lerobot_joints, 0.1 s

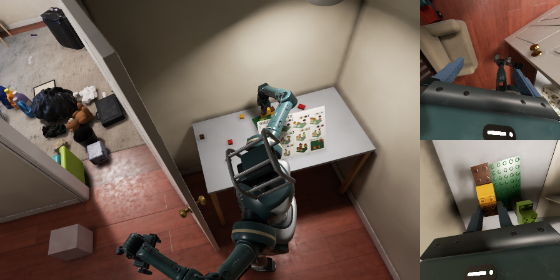R joints 76 112 -115 67 -68 59 -84, 96 -738 103, 0 0 -100, -52 85 0, 30. L joints -22 133 35 84 129 -99 19, 431 371 489, 0 0 -100, 0 -100 0, 110. Torso joints 428. Base. Camera -2 508 1625, 23 -52 -82, -97 -20 -14
{"right_j1.pos": 76.2, "right_j2.pos": 111.6, "right_j3.pos": -114.7, "right_j4.pos": 66.5, "right_j5.pos": -67.8, "right_j6.pos": 59.0, "right_j7.pos": -84.0, "right_grip.pos": 28, "left_j1.pos": -21.9, "left_j2.pos": 133.1, "left_j3.pos": 35.2, "left_j4.pos": 84.2, "left_j5.pos": 129.0, "left_j6.pos": -98.6, "left_j7.pos": 18.8, "left_grip.pos": 100, "t1.pos": 427.8, "forward.pos": 0.0, "left.pos": 0.0, "turn_left.pos": 0.0}

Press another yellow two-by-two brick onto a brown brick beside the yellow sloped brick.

{"right_j1.pos": 75.4, "right_j2.pos": 112.5, "right_j3.pos": -113.5, "right_j4.pos": 68.0, "right_j5.pos": -68.6, "right_j6.pos": 58.8, "right_j7.pos": -83.5, "right_grip.pos": 43, "left_j1.pos": -21.9, "left_j2.pos": 133.1, "left_j3.pos": 35.3, "left_j4.pos": 83.9, "left_j5.pos": 129.0, "left_j6.pos": -98.8, "left_j7.pos": 18.6, "left_grip.pos": 100, "t1.pos": 426.8, "forward.pos": -0.1, "left.pos": -0.1, "turn_left.pos": 0.0}
